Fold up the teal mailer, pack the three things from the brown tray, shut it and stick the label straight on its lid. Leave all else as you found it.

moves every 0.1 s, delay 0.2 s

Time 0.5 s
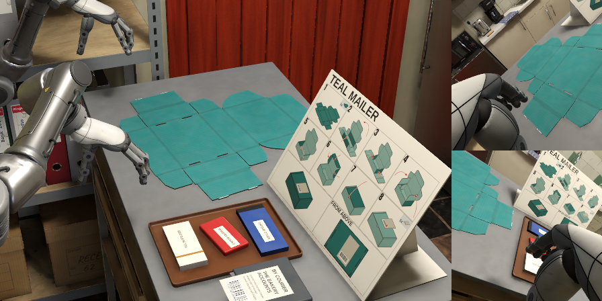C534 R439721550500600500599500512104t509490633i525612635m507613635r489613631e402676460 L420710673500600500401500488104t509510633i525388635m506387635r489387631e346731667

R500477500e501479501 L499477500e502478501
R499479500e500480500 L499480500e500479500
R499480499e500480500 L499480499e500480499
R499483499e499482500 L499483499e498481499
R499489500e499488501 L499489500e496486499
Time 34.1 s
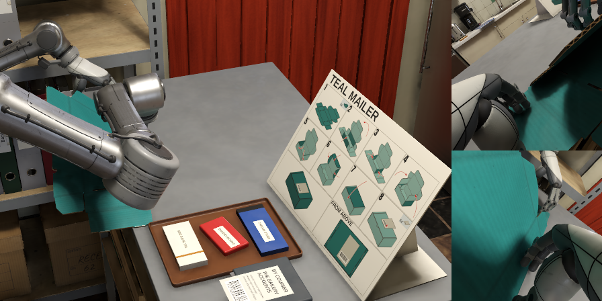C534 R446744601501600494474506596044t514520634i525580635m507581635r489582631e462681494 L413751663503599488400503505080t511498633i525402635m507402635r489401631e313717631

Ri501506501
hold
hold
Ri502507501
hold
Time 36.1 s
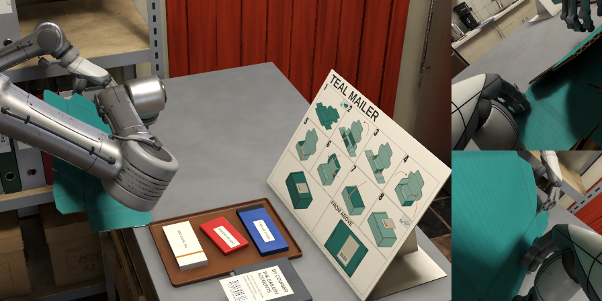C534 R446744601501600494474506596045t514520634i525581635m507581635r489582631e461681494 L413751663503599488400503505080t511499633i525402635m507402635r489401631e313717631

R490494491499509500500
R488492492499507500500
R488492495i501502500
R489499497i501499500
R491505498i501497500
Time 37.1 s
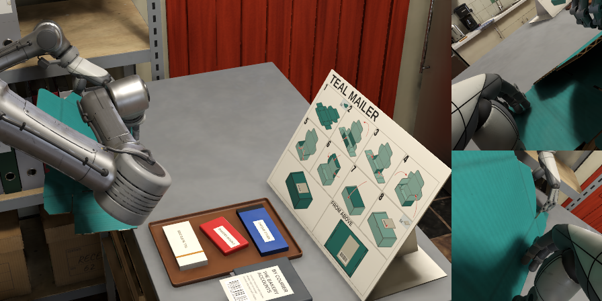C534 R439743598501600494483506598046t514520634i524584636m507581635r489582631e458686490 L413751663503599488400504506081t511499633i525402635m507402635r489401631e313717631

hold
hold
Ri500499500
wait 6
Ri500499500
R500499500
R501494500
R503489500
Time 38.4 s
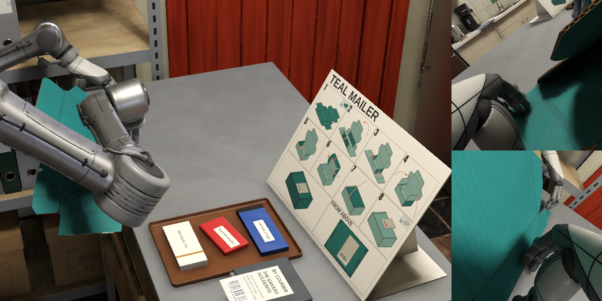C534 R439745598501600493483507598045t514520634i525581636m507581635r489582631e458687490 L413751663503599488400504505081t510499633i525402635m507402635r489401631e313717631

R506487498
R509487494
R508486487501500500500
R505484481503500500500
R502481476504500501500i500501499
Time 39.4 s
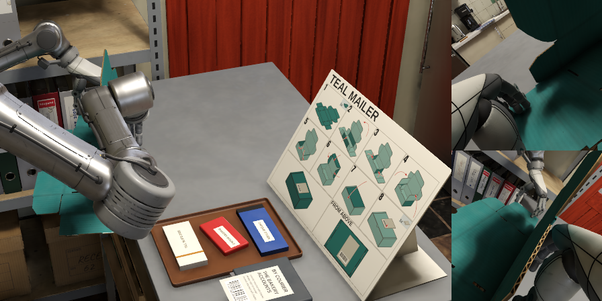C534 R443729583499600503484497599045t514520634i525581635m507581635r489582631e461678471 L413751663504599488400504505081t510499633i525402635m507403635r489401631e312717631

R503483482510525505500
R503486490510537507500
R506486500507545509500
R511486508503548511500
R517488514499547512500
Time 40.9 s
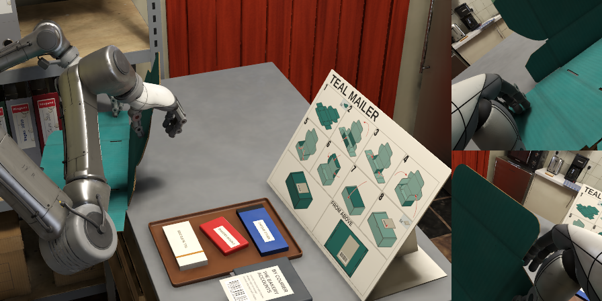C534 R459713581491597521591500541045t514520634i525581635m507581635r489582631e434708484 L413751663503599488400504505081t510499633i525402635m507402635r489401631e313717631

R501501501
hold
R500499500
hold
hold
R503508474
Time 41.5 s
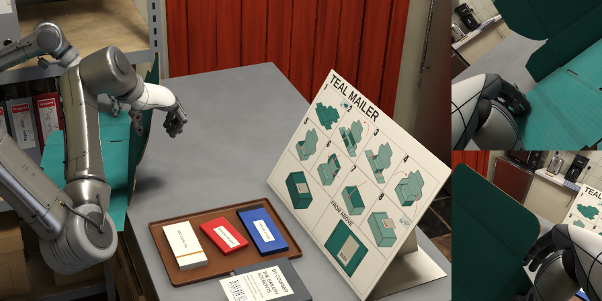C534 R459714581491597521591500541045t514520634i525581635m507581635r489582631e434708484 L413751663503599488400504505081t510499633i525402635m507402635r489401631e313717631

R504516450500499499500
R492520445498496497500e480497436
R476522455495492494500
R459524471491487491500
R447525488489484489500
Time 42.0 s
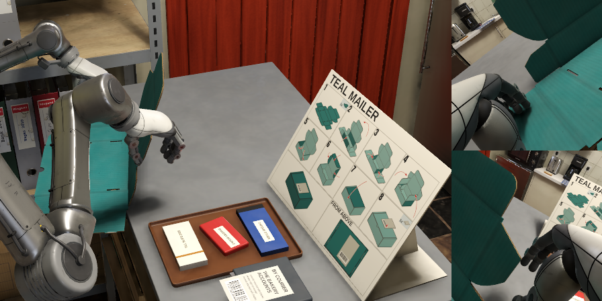C534 R458720562493598519589497545045t514520634i525581635m507581635r489582631e428708464 L413751663503599488400504505081t510499633i525402635m507402635r489401631e313717631

R447526508491484490500
R453528526493484493500e491513521
R465527542496486497500e499513536
R476524552498489500500e502512544
R485524553499492501500e501511545
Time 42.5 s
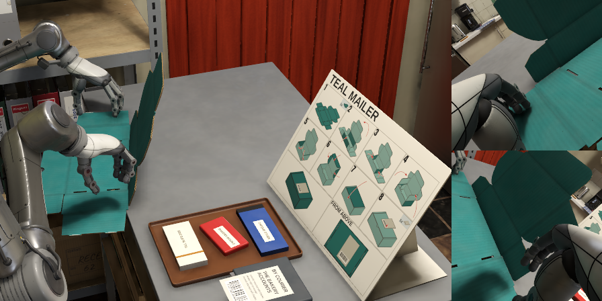C534 R432735563508600503572492569045t514520634i525581635m507581635r489582631e418712458 L413751663504599488400504505081t511499633i525402635m507402635r489401631e313717631

R492524548500495501500e500508540
R496521539e499506532
R500516530
R506509518501500500500
R512502507
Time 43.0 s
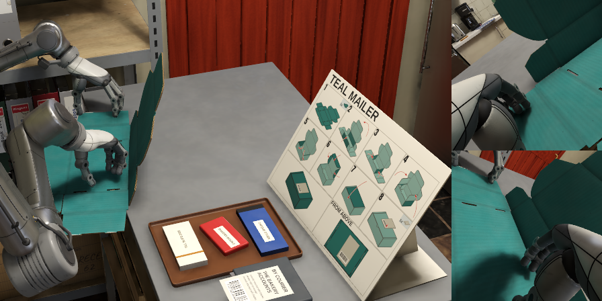C534 R426748588507600502564494576045t514520634i525581635m507581635r489582631e418717480 L413751663503599488400504505081t510499633i525402635m507402635r489401631e313717631

R518499505501497500500
R522500507501494500500
R524500510500492500500
R524499512500491500500r500502500
R523499513501491500500e526485504
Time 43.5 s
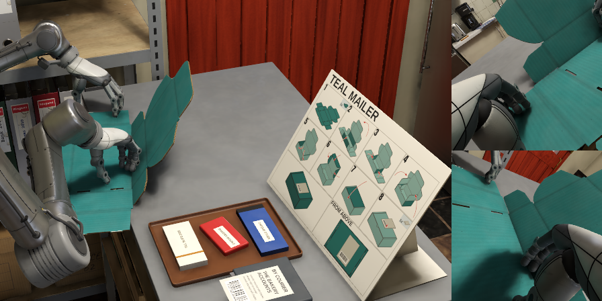C534 R435749593507600504559493580045t514520634i525581635m507581635r489580631e423715484 L413751663503599488400504504080t511499633i525402635m506402635r489401631e313717631

R521500512501491500500
R518500511500492501500
R514500510500494501500r499503501
R510500508500496500500
R506500505500497500500r499504501
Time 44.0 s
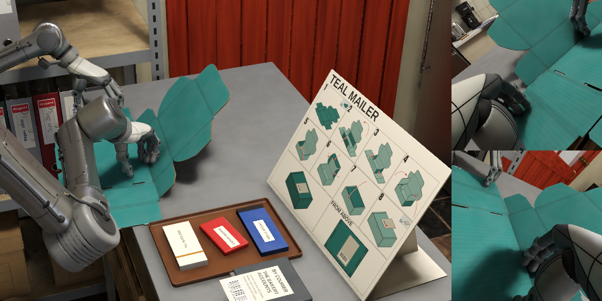C534 R447749600506600505545493589045t514520634i525581635m507581635r489580631e437707487 L413751663503599488400503504079t511497633i525402635m506403635r489401631e313717630

R503500503
hold
hold
R490501508r500504501 L498506499m501499500
R481501516 L498502499t500501501i500497501m501497501r500498500
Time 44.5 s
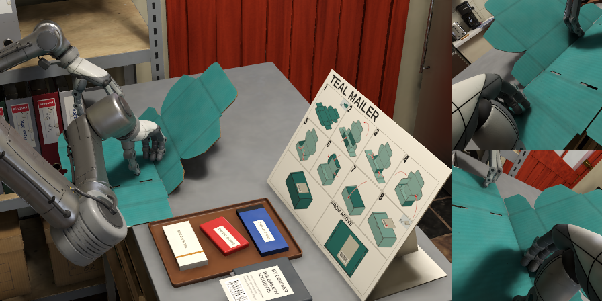C534 R449749601506600505542493590045t514520634i525581635m507581635r488581631e438706488 L413751663503599488400503503078t511497633i525402635m506402635r489401631e313717630

R481500523r501500500 L498495500t499506500i500493500m501493500r500493500
R486499525r501498499 L500490500t499509500i500491500m500490500r500491500
R496499517r500497499 L510490502500498499500
R506499506 L519493504501495500500
R513499502 L524497504501494501500
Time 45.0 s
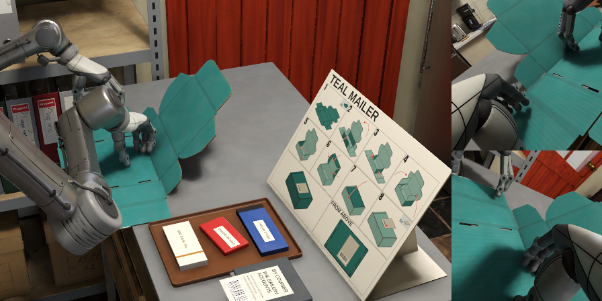C534 R442750612506600505542494590045t514520634i525581635m507581635r489583631e435708497 L414749664504599487400505504093t510503634i525394636m507394635r489394631e312717631

R516499502 L524499504501495501500
R513499503 L514500503501497501500
R509500503e506495503 L504501501
Re505496502 L499505500
R500499499r500501501 L499509499500500499500
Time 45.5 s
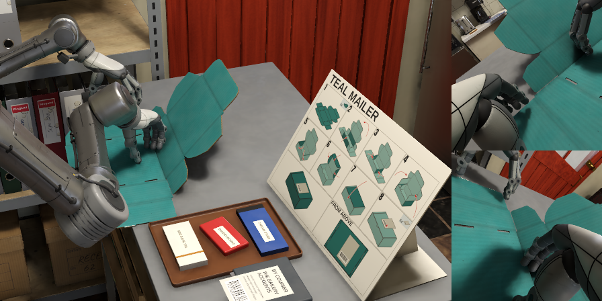C534 R449750614505600505542493590045t514520634i525581635m507581635r488581631e437706500 L424748666503599488400502496097t509506633i525392636m506392635r489392631e322716632

L499512498
L499511498
R500500499 L499509499
hold
L498509499t500498501m500499501
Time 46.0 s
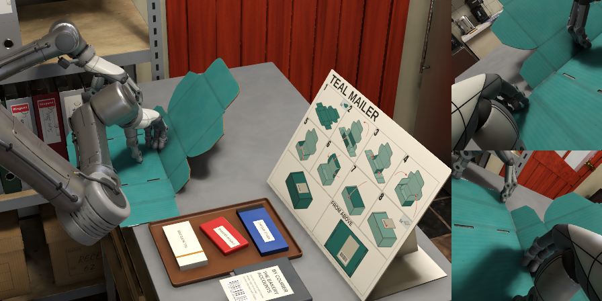C534 R449749614506600505542493590045t514520634i525581635m507581635r488582632e438705500 L424751666504599489400503496098t509507633i525392636m506393635r489392631e322716631

hold
R500496499 Lt500497501
R499478489500502500500
R500460476499504501500
R510463462497511503500 Lt501496501m500498502
R521475454495517505500e508494474
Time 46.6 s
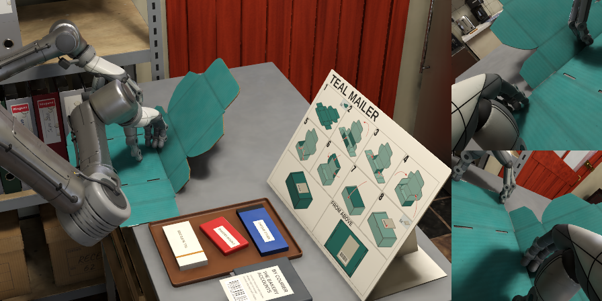C534 R449745612506600505543493590045t514520634i525581635m507581635r488582632e439705499 L425751666504599489400503495098t509507634i525392636m507393635r489392631e323716631

R527481451495520506500e507494473 Lt501496501m500498502
R529483450494521506500e506494474
R530484450494522507500e505493476 Lt501495501m500497501
R534483455495523508500
R544486470496523510500 Lm500497500
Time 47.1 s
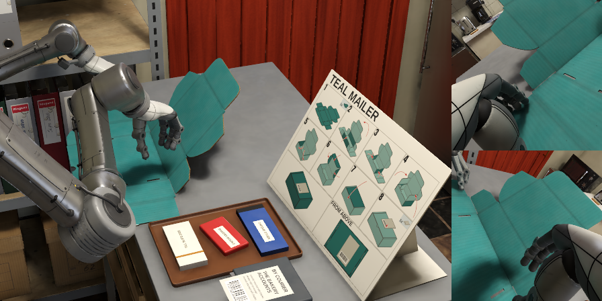C534 R459731587497600498568503573045t514520634i525581635m507581635r488582632e443702484 L424751666504599489400504495098t509507634i525392636m507393636r489392631e322716631

R553490488498523512500 Lm500497500
R558494506500522513500
R555497520502520512500
R538498534502514508500 Lt501494501
R520499543501509504500
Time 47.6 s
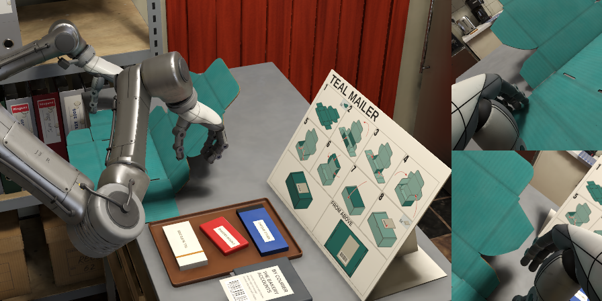C534 R483724575475597500589523538045t514520634i525581635m507581635r488582632e448697485 L424751666504599489400503495098t509507634i525392636m507393635r489392631e323716631

R505499543501505501500 Lm500496501
R494497534501501499500e501494527 Lt501493501
R482489515504498494500e497503501
R472481495507495489500 Lt501493501m499496500
R465480485509493487500
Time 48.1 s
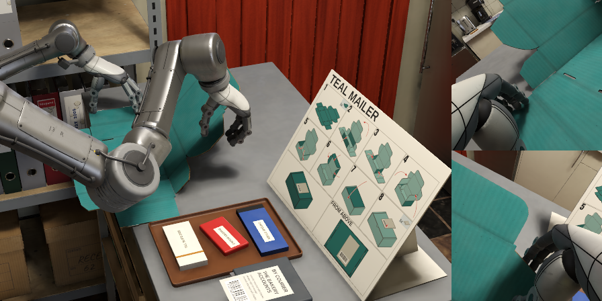C534 R493724595466594507592531525045t514520634i525581635m507581635r488582632e452691506 L424751666504599489400504495098t509507633i525392636m507393635r489392631e322716631

R461483484509492487500 Lt501492502m499496500
R461488482509488487500
R463493480509483488500
R465498479509480489500
R467502480508477490500e487502446
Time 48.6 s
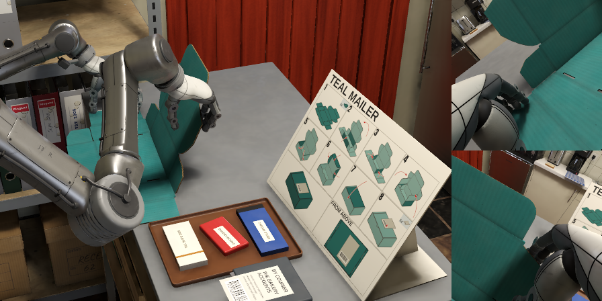C534 R475714589488598518591504541045t514520634i525581635m507581635r488582632e445700489 L424751666504599489400503495098t509506633i525392636m507392635r489392631e323716631

R475507481506467489500e500485442
R483512484503458488500i500499500e515467444
R489513489500457489500 Lm499497501
R492512495497459491500
R494512501494461493500i500499500
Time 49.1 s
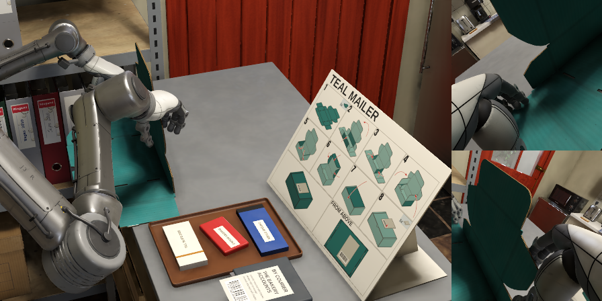C534 R460716579497596526554480582045t514520634i525582635m507581635r488582632e443696461 L424751666503599489400503496097t509506634i525392636m507392635r489392631e323716632

R495511506492464494500 Lt501492502
R493508512491473496500
R489506518490482497500
R485506525489488497500
R483507531490492497500
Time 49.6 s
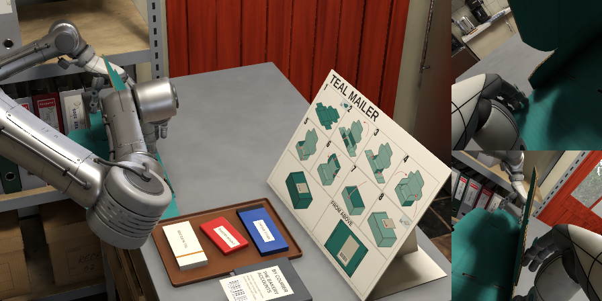C534 R456723581497599510485490598045t514520634i525580635m507581635r488582632e464669467 L424751666504599489400503495098t509506634i525392636m506393635r489392631e322716631

R481510536491496497500 Lt501491501
R480513539493499498500i500501500
R481516539496500499500
R485519537
R493520532i500502500
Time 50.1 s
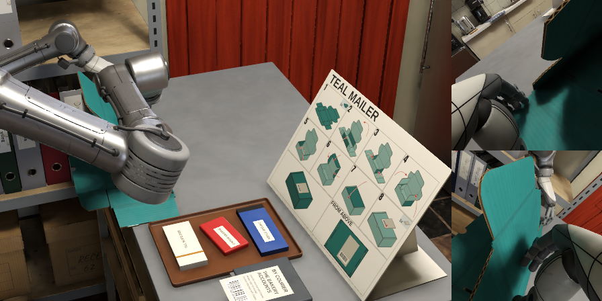C534 R448728597501600494475506597044t514520634i525580635m507581635r488582632e467672489 L424751666504599489400503496098t509506634i525392636m506392635r489392631e322716631

R501521526
R508520519
R511519512i501505501
R508514506
Ri502508502
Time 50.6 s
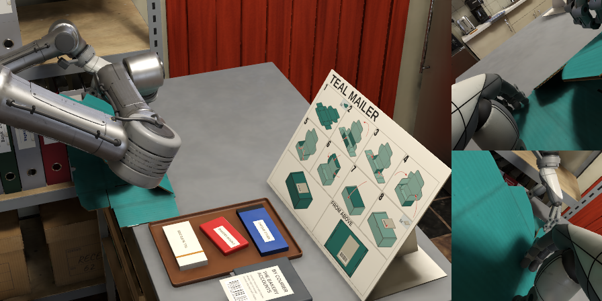C534 R445738613501600493475507597043t514520634i524577634m507581635r488582632e462678506 L424751666504599489400503496097t509506633i525392636m507392635r489392631e323716631

Ri501510502
Ri501511502
Ri501512502
Ri501513502
Ri501514502 Lm499498500
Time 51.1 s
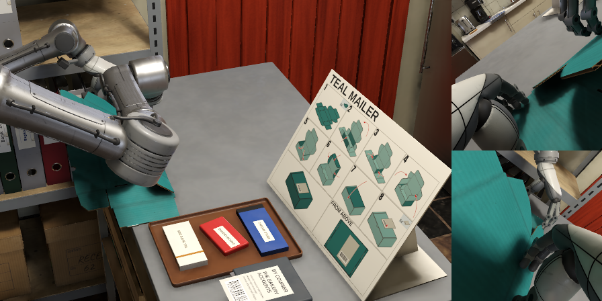C534 R447740615501600494475506597042t514520634i525576634m507581635r488582632e462678508 L424751666504599489400503496097t509505634i525392636m507391635r489392631e323716632

R502505499i501515502
R504504500499501499500i500516502
R505504501i500517502
R502506501 Lt501491502
R498506500i501506501 Lm499498501
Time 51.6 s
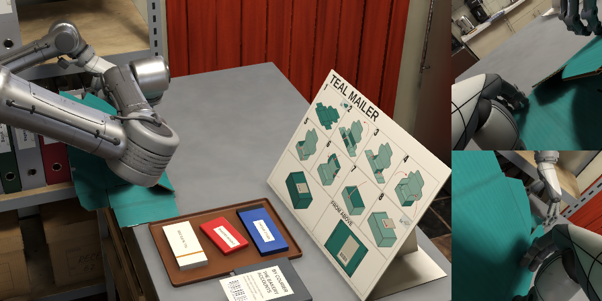C534 R448740614501600494475507597047t514520634i525585636m507581635r488582632e462678508 L424751666503599489400503496098t509506633i525392636m506392635r489392631e323716632

R495506498i501503500
R495508498i501501500
R496512498i502500500
R497514498i502499500 Lm499498501
R498514497i503499500
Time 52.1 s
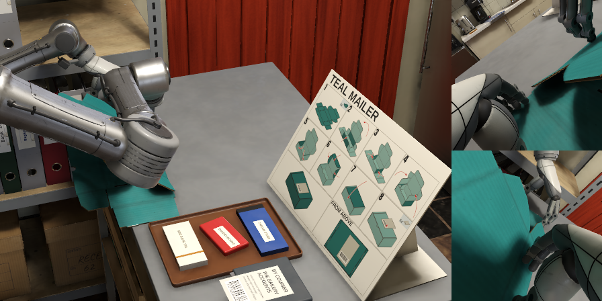C534 R448741615502600494476506597048t514520634i523588636m507581635r488582632e461679507 L424751666503599489400503496097t509506634i525392636m506392635r489392631e323716632

Ri503499501
Ri503498501
Ri503498501 Lm499499501
Ri504497501
Ri504496501
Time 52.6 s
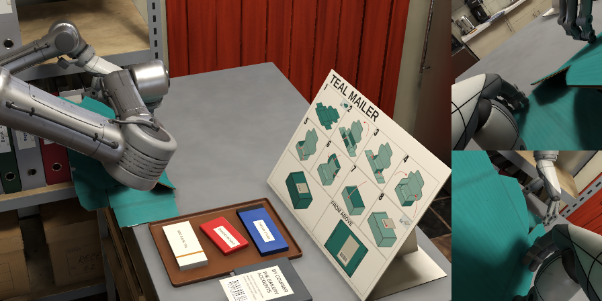C534 R448742616501600496476504597047t514520634i523585636m507581635r488582632e460680507 L424751666503599489400503496097t509505634i525392636m506392635r489392631e323716632

hold
R498511495i503495500
Ri503494500
R498512495
R498513495i503493500
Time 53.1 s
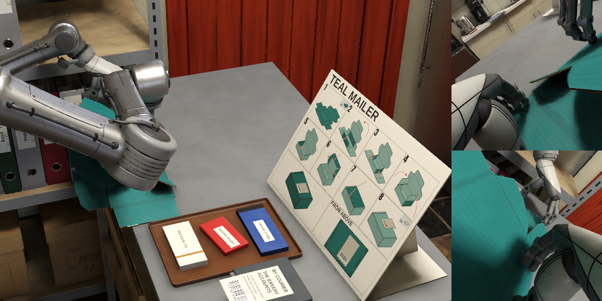C534 R448742616501600496477504597047t514520634i525585636m507581635r488582632e460681507 L424751666504599489400503496097t509506634i525392636m507392635r489392631e323716631

R498514495
Ri502492499
hold
Ri501492499
hold
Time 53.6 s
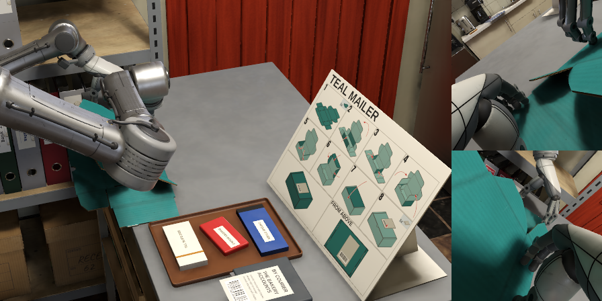C534 R448743616501600496477504597046t514520634i526583636m507581635r488582632e460681507 L424751666504599489400503496097t509506634i525392636m507392635r489392631e323716631

Ri501491500
hold
Ri501490500 Lm499499501
Lt501492501
hold
